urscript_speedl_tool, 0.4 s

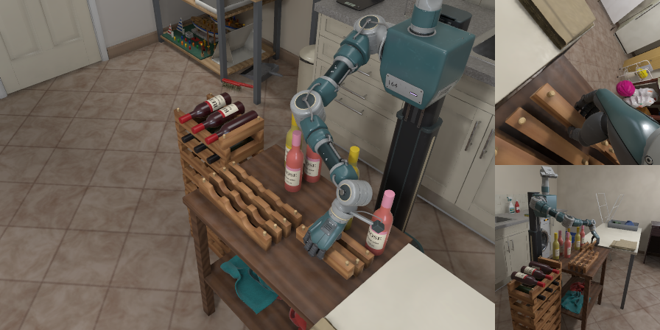R 216 1074 830, 5 95 31, -73 25 -64, 23, tips 16 30 125, 24 68 125, 4 67 124, -13 73 122, -28 75 109. Base. Camera 1146, -1 67 74, 100 1 0

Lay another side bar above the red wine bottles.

speedl(in_tool([-0.126, -0.053, -0.079, 0.01, 0.06, 0.20]), a=5)
rq_move(233)
set_thumb([0.000, 0.000, 0.000])
set_index([0.000, 0.000, 0.000])
set_middle([0.000, 0.000, 0.000])
set_ring([0.000, 0.000, 0.000])
set_little([0.000, 0.000, 0.000])
set_base([0.000, 0.000, 0.000])
